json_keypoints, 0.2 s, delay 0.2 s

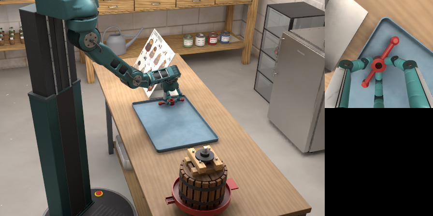R 201 543 28, 4 18 -98, 80 -59 -8, 30, tips 0 -25 151, 20 12 151, -19 11 151. Base. Camera 1107 -1163 1143, -42 75 -52, 86 50 2
{"arm": {"points": [196.7, 521.2, 146.1, 181.2, 558.1, 30.3, 221.3, 528.6, 26.3], "thumb": [0.0, -24.7, 151.3], "index": [20.1, 11.6, 150.7], "middle": [-19.0, 11.0, 150.9]}, "base": [0.0, 0.0, 0.000]}

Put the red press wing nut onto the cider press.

{"arm": {"points": [196.4, 520.5, 193.2, 187.1, 552.9, 76.7, 214.9, 532.5, 73.9], "thumb": [0.0, -13.6, 147.1], "index": [9.1, 3.6, 144.7], "middle": [-8.0, 4.0, 145.9]}, "base": [0.0, 0.0, 0.001]}
